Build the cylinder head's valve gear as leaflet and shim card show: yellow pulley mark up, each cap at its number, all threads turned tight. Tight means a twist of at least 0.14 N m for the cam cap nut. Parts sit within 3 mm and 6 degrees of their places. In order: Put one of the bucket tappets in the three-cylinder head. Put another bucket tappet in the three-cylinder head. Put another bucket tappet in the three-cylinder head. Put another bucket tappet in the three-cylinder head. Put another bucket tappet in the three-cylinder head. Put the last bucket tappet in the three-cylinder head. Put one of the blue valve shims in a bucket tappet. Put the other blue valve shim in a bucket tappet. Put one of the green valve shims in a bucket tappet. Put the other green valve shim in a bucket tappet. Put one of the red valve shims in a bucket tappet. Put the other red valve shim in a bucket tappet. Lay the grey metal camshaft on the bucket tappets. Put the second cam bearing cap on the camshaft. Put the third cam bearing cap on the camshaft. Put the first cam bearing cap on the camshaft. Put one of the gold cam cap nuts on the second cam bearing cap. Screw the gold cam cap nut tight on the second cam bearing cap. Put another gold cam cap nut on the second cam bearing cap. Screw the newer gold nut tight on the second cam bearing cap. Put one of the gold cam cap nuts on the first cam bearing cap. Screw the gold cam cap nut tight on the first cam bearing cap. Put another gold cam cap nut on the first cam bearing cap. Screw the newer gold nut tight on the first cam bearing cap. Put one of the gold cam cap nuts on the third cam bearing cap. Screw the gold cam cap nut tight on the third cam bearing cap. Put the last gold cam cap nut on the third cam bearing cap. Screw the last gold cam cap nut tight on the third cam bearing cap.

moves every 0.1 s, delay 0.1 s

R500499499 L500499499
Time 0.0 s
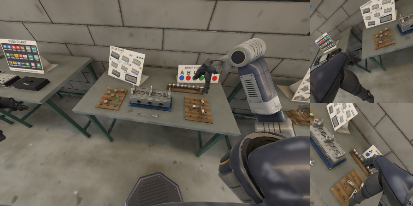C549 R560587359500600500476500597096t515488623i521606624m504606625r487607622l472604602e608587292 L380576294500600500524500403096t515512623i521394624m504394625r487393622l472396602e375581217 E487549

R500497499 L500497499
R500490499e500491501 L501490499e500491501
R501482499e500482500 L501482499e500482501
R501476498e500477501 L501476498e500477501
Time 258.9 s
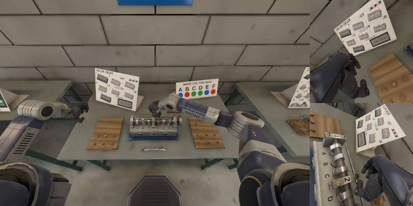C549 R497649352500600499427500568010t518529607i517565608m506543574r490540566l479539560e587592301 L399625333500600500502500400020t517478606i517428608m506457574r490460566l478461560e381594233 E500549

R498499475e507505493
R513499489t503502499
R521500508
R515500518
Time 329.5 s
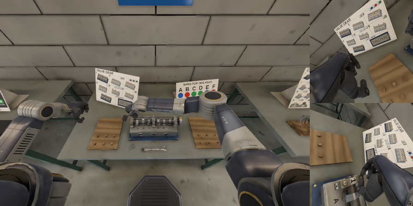C549 R461649349500600500427500569001t516534606i519558608m506544567r490540559l479540554e556578315 L399625333500600500502500400020t517478606i517428608m506457574r490460566l478461560e382594233 E500549

R503501499500518500500
R503501499500518500500e489501500
R503501499500519500500m500501498r499501499l500501498
R503501499500519499500
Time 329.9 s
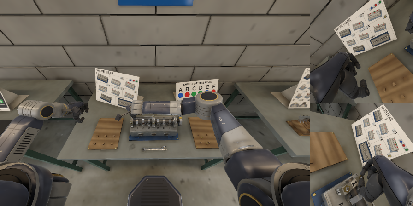C549 R461649348500600500447500585001t515534606i519558608m506544564r490541557l478541552e553579315 L399625333500600500502500400020t517478606i517428608m506457574r490460566l478461560e382594233 E500549

R503501499500519499500
R503501499500515500500t508522486i505478484r500502499
hold
hold
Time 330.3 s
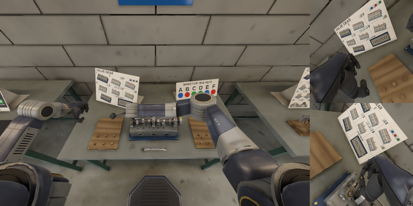C549 R461649348499600500467500595002t513535606i519558609m506545563r490543556l478542551e548580315 L400625333500600500502500400020t517478606i517428608m506457574r490460566l478461560e382594233 E500549

hold
Rt505512494i502488493
Rt499500500i500499500
Rt500498500i500501500
Rt500497500i499503500
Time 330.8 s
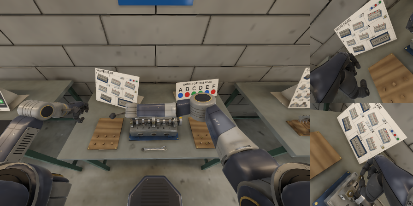C549 R461649348499600500468500595002t512534606i519558609m506545563r490543556l478542551e547580314 L399625333500600500502500400020t517478606i517428608m506457574r490460566l478461560e382594233 E500549

Rt500495501i499504500
Rt501497500i499506500m500499503r500499502l500499501
Rt503499500i499505500m500500506r500499503l501497503
Rt504500499i500504499m500500506r500498506l500499504
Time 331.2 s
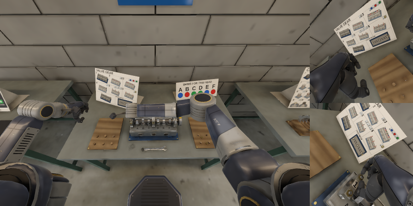C549 R461649348500600500468500595009t513530607i518563608m506544565r490543557l478541551e547580314 L399625333500600500502500400020t517478606i517428608m506457574r490460566l478461560e382594233 E500549

R501495499t503500500i500500499m500500506r500499503l500499503
R501485499t502500500m500499505r500497504l501499505
R507479498m500500504r500498504e506486504
R515480496500501500500i500499500l501500504e513486504
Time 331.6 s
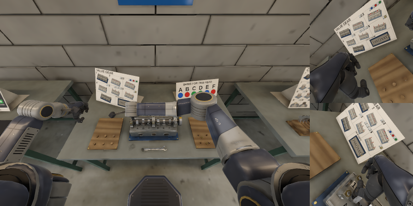C549 R461646348500600500468500595009t517530606i518565608m506543572r490540562l479539557e547579315 L399625333500600500502500400020t517478606i517428608m506457574r490460566l478461560e382594233 E500549

R527486493
R539493489m500500501r500501501
R548498487500501500500r500501501e545498496
R553499486e548497492
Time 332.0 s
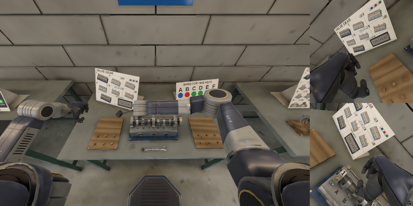C549 R475641345500600500469500595009t517530606i518564608m506544574r490540565l479539560e559576315 L399625333500600500502500400020t517478606i517428608m506457574r490460566l478461560e382594233 E500549

R553499486e550498488
R553500485499501500500e549497484
R553499485e548495480
R553499485500501499500e547494476
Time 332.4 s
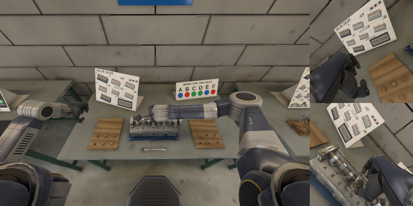C549 R498641339499600500471500596009t517530606i518564608m506544574r490540566l479539560e581575310 L399625333500600500502500400020t517478606i517428608m506457574r490460566l478461560e382594233 E500549

R554499486500501499500e547493471
R554499486e547489466
R554500485499501500500e544488461
R553501485e540488457
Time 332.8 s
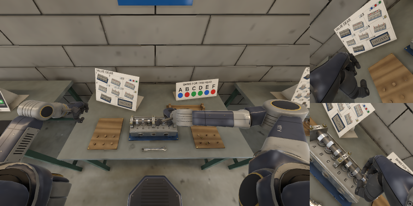C549 R521641334500600500472500596009t517530606i518564608m506544574r490540566l479539560e602572298 L399625333500600500502500400020t517478606i517428608m506457574r490460566l478461560e382594233 E500549

R553503486500501500500e536485454
R552507486e531485452
R552511486500501500500e526487450
R551516486e519489453
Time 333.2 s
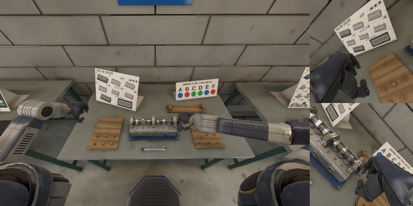C549 R544643328500600500473500596009t517530606i518564608m506544574r490540566l479539560e619565277 L399625333500600500502500400020t517478606i517428608m506457574r490460566l478461560e381594233 E500549

R549520487
R547524488500501499500
R545527488
R544529488500501500500
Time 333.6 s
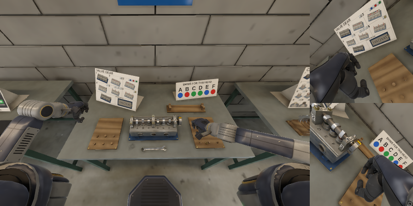C549 R565652323500600500474500597009t517530606i518564608m506544574r490540566l479539560e626562257 L399625333500600500502500400020t517478606i517428608m506457574r490460566l478461560e381594233 E500549

R544530488
R544530488500501500500
R538529489
R528529492
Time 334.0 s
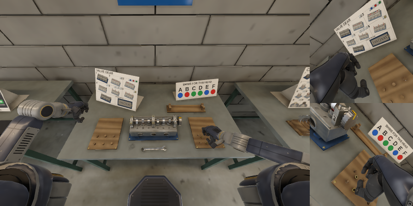C549 R584666318500600500476500597009t517530606i518564608m506544574r490540566l479539560e627564246 L399625333500600500502500400020t517478606i517428608m506457574r490460566l478461560e381594234 E500549

R517527495
R507524497
R502516499500501500500
hold
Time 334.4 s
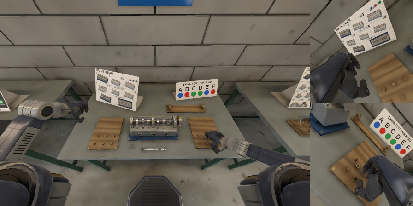C549 R590677316500600500476500597009t517530606i518564608m506544574r490540566l479539560e627571243 L399625333500600500502500400020t517478606i517428608m506457574r490460566l478461560e381594233 E500549

hold
R500499499
R500500499
R500504499
R499510499
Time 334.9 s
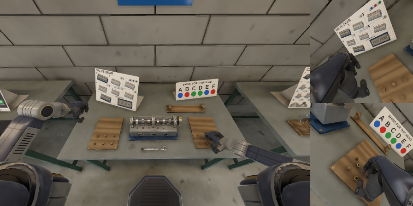C549 R591678316500600500476500597009t517530606i518564608m506544574r490540566l479539560e627573243 L399625333500600500502500400020t517478606i517428608m506457574r490460566l478461560e381594234 E500549

R498514499500501500500
R499514499
R500510499
R500505499
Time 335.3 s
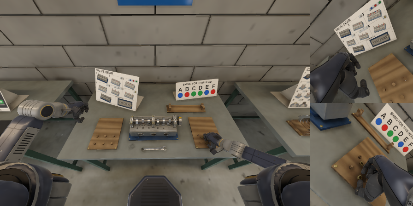C549 R590683316500600500477500597009t517530606i518564608m506544574r490540566l479539560e625578242 L399625333500600500502500400020t517478606i517428608m506457574r490460566l478461560e381594233 E500549

hold
hold
Rt500505500i500496501
hold
Ri500496500
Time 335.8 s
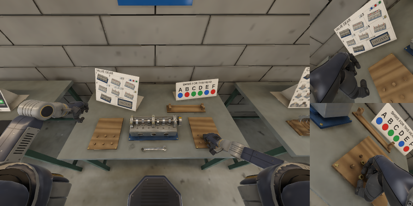C549 R590684317500600500477500597007t517531606i518563607m506544574r490540566l479539560e625579242 L399625333500600500502500400020t517478606i517428608m506457574r490460566l478461560e381594234 E500549

Ri500495500
Rt500498500i500499500
Rt500499499i500498499m500500499l500500499
Rt501502498i501497498m500500497r500500497l500500497
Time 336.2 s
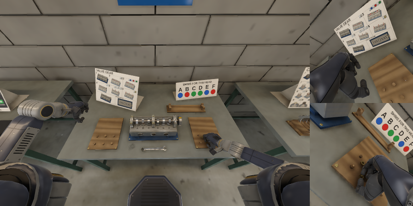C549 R590684317500600500477500597003t517534607i518560608m506544574r490540566l479539560e625579242 L399625333500600500502500400020t517478606i517428608m506457574r490460566l478461560e381594234 E500549

Rt501505497i501495498
R500497499i501496499m500500497r500500497l501500497
R500492499t501505498i501495498m500500497r500500497l501501498
R499486499m500500497l501501498
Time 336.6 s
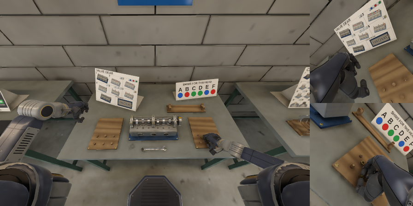C549 R590684316500600500477500597002t518534605i519559607m506544571r490540563l479539557e625579242 L399625333500600500502500400020t517478606i517428608m506457574r490460566l478461560e381594234 E500549

R498481500i500494498m500500497r500500497l500500498
R491476503500499500500t500505498m500500497l500500498
R482471507500498500500m500500497r500501497l500500498
R473469510500497500500e502479520
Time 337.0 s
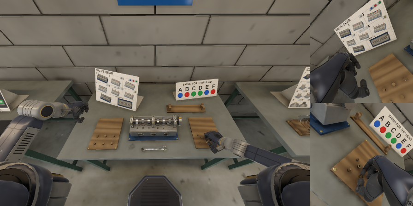C549 R588676317500600500477500597002t518534606i518558608m506544567r490540559l479540554e626573243 L399625333500600500502500400020t517478606i517428608m506457574r490460566l478461560e381594234 E500549

R467468512500496500500t500506498m500500497l500501498
R464467514500496500500
R463468513500496500500i501494497m500501498r499501499
R463468513500496500500
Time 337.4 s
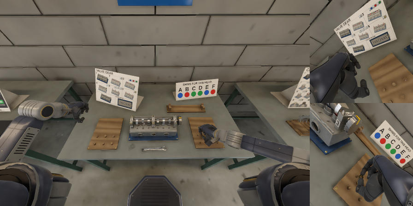C549 R575663322500600500472500596001t517534606i518558608m506544563r490541557l479541552e627564253 L399625333500600500502500400020t517478606i517428608m506457574r490460566l478461560e381594233 E500549

R464468513500496500500
R464468513500495500500r500501499l500501499
R464469513500495500500e487476535
R466473512e485481533
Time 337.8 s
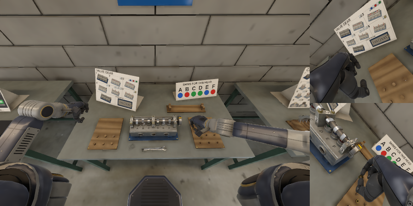C549 R559649328500600500466500594002t517534606i518558608m506545563r490542557l478541551e624556266 L399625333500600500502500400020t517478606i517428608m506457574r490460566l478461560e381594233 E500549

R470480511500498501500e486487528
R471487511500497501500
R468492512501496500500
R469500511501497500500
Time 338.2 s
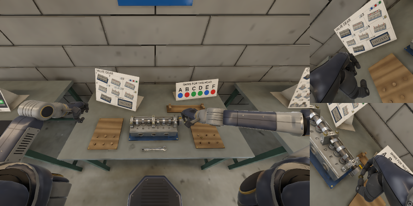C549 R545640334500600499461500592002t517534606i518558608m506545563r490542556l478542551e617550279 L399625333500600500502500400020t517478606i517428608m506457574r490460566l478461560e382594233 E500549

R477509508500498500500
R487514504
R495516501e496515507
R500513499
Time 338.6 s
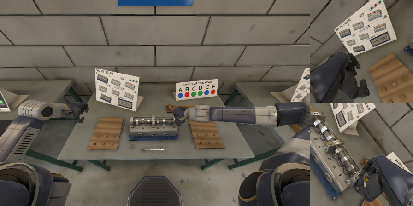C549 R534643337500600500458501591002t517534606i518558608m506545563r490542556l478542551e612556288 L399626333500600500502500400020t517478606i517428608m506457574r490460566l478461560e382594233 E500549

R500506499
hold
hold
hold
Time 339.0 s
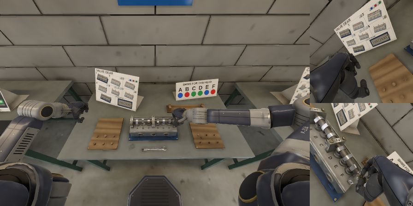C549 R534646338500600500458500591002t517534606i518558608m506545563r490542556l478542551e611559289 L399625333500600500502500400020t517478606i517428608m506457574r490460566l478461560e381594233 E500549

hold
R501503498
R501507498
R501508499
R501507499
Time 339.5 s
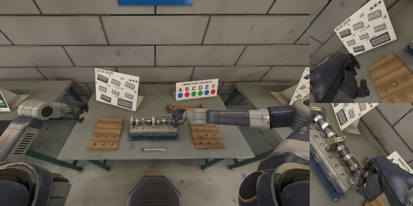C549 R534647338500600500458500591002t517534606i518558608m506545563r490542556l478542551e611561289 L399625333500600500502500400020t517478606i517428608m506457574r490460566l478461560e381594233 E500549

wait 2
R501502499
hold
Rt501504499i501495498
Rt500501499i500498499
Rt500499500i500501500
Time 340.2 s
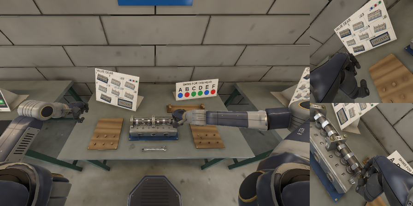C549 R534649338500600500458500591002t518534606i518558608m506545563r490542556l478542551e612562289 L399625333500600500502500400020t517478606i517428608m506457574r490460566l478461560e381594233 E500549

Rt500498500i500502500
Rt500496501i500504500
Rt500496500i500504500
Rt500498500i499504500m500500502r500499502l500499501
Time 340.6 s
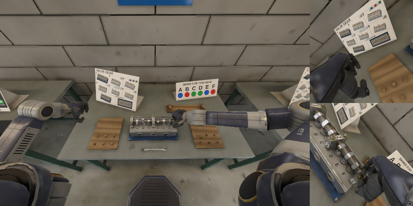C549 R534649338500600500458500591007t518531606i518561607m506545563r490542556l478542551e611563289 L399625333500600500502500400020t517478606i517428608m506457574r490460566l478461560e381594233 E500549

Rt500499500m500499506r500497503
R500499499500498500500r500499506l500499504
R500497499500494500500m500500506r500499504l501497505
R500496499500490500500m500500506r500500503l501498506
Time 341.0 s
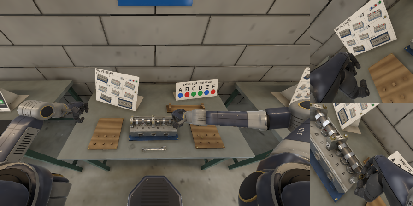C549 R534649338500600500456500590010t518529606i518564608m506544568r490540561l478541553e611562289 L399625333500600500502500400020t517478606i517428608m506457574r490460566l478461560e381594233 E500549

R500497499500487500500r500500502
R500498498500488500500r500500502l500501503
R498499492500493500500m500500501r500500502l500500502
R498500488r500500502
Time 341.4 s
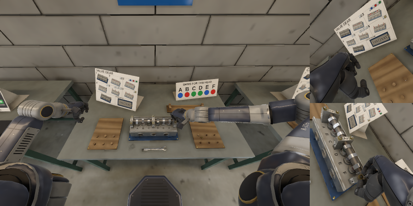C549 R534648337501600500441500581010t518529606i518565608m506544573r490540564l478539559e610554291 L399625333500600500502500400020t517478606i517428608m506457574r490460566l478461560e381594233 E500549

R507500496r500500502e502496497
R515500508e499485500
R511500516e491486508
R496500514
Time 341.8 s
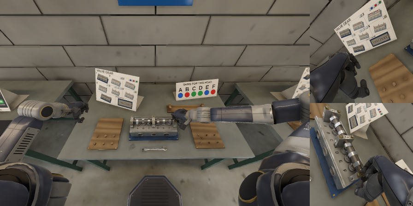C549 R537648338501600500441500581010t518529606i517565608m506543574r490540566l478539560e611552290 L399625333500600500502500400020t517478606i517428608m506457574r490460566l478461560e382594233 E500549

R485500502
R483500490
R490499482
R501499482t504501499
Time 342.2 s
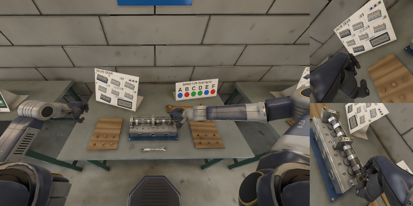C549 R531649337500600499441501580010t516529607i517565608m507543574r490540566l478539560e607553293 L399625333500600500502500400020t517478606i517428608m506457574r490460566l478461560e381594233 E500549

R514499496
R518500509
R512500516
R497500514
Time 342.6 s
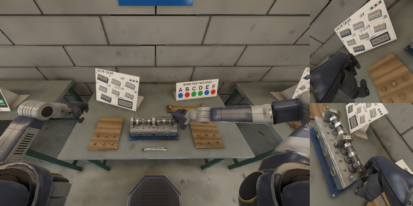C549 R537649338501600500441501581010t518529606i517565608m506544574r490540566l478539560e611552290 L399625333500600500502500400020t517478606i517428608m506457574r490460566l478461560e382594233 E500549

R485500502e491504511
R482500489
R490498483
R503498484
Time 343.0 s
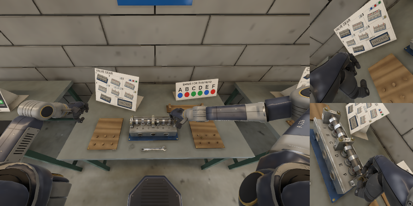C549 R531649337500600500441500580010t517529606i517565608m506544574r490540566l478539560e607553293 L399625333500600500502500400020t517478606i517428608m506457574r490460566l478461560e381594233 E500549

R516500496
R519501509
R512500517
R496500514
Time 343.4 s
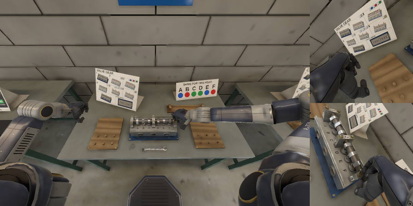C549 R537649338501600500441500581010t518529606i517565608m506544574r490540566l478539560e610552290 L399625333500600500502500400020t517478606i517428608m506457574r490460566l478461560e382594233 E500549

R485500502
R482500489
R490498481t502500500
R500498482t504501500
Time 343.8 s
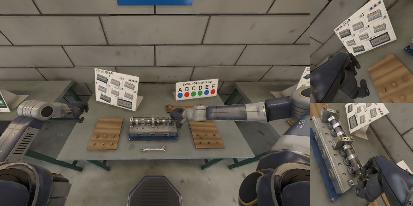C549 R531649337500600499441501580011t516529607i517565608m506544574r490540566l478539560e607553293 L399625333500600500502500400020t517478606i517428608m506457574r490460566l478461560e381594233 E500549

R514500496e505492493
R518500509
R512500517
R497500514
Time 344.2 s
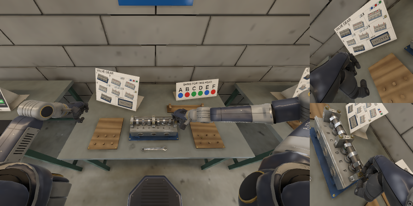C549 R537648338501600500441500581010t518529607i517565608m506544574r490540566l478539560e610551291 L399625333500600500502500400020t517478606i517428608m506457574r490460566l478461560e382594233 E500549

R485500501
R482500489
R490499481
R502499483t503502499
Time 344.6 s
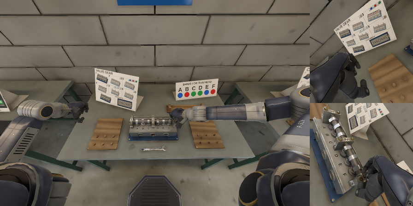C549 R531649337500600499441501580011t516528607i517565608m506544574r490540566l478539560e607553293 L399625333500600500502500400020t517478606i517428608m506457574r490460566l478461560e381594233 E500549

R515500496
R519500509
R512500516500500500500
R496500514
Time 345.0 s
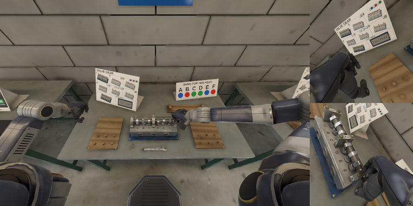C549 R537649338501600500441500581010t518530606i517565608m506544574r490540566l478539560e611552290 L399625333500600500502500400020t517478606i517428608m506457574r490460566l478461560e382594233 E500549

R485500502e491504511
R482499489
R490499481t502501500
R502499483
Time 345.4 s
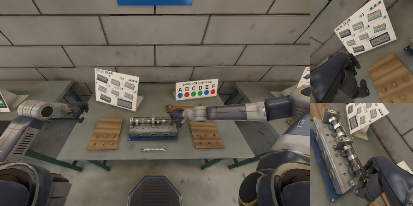C549 R531649337500600499440500580011t516528607i517565608m506544574r490540566l478539560e607552293 L399625333500600500502500400020t517478606i517428608m506457574r490460566l478461560e381594233 E500549

R515499496
R518500508
R512500517
R497500514
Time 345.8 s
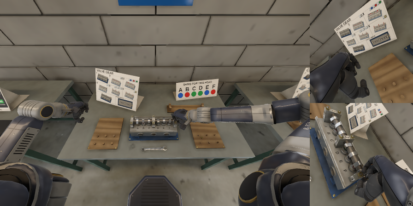C549 R537649338500600500440500580010t518529606i517565608m506544574r490540566l478539560e610552291 L399625333500600500502500400020t517478606i517428608m506457574r490460566l478461560e382594233 E500549

R485500502
R482500489
R490499481
R501499483e509504491
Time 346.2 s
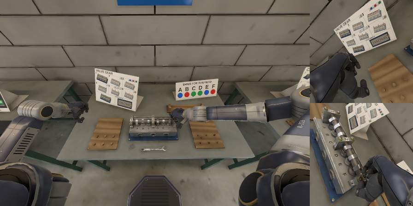C549 R531649337500600499440500580011t516528607i517565608m506544574r490540566l478539560e607553293 L399625333500600500502500400020t517478606i517428608m506457574r490460566l478461560e381594233 E500549

R514499496e505491493
R519500509e500484498
R512500517e493487506
R497500514e487495513
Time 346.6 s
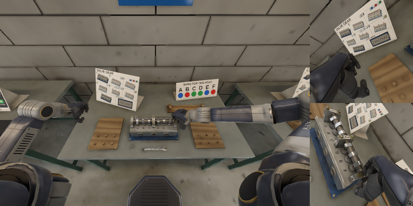C549 R537649338500600500441500580010t518529606i517565608m506544574r490540566l478539560e610551291 L399625333500600500502500400020t517478606i517428608m506457574r490460566l478461560e382594233 E500549

R485500502e492506510
R482499489e499516503
R490499481e506514495
R500499482t505501499e510507490
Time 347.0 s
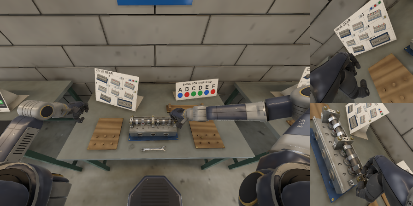C549 R531649337500600499440500580011t515528607i517565608m506544574r490540566l478539560e607552293 L399625333500600500502500400020t517478606i517428608m506457574r490460566l478461560e381594233 E500549

R514500496e505494493
R519500509t500501500
R512500517t499500500
R496500514
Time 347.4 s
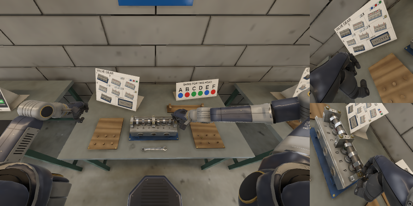C549 R537649338500600500441500580010t518530606i517565608m506544574r490540566l478539560e610551291 L399625333500600500502500400020t517478606i517428608m506457574r490460566l478461560e382594233 E500549

R485500502
R482499489
R490498481
R500499480t506500500
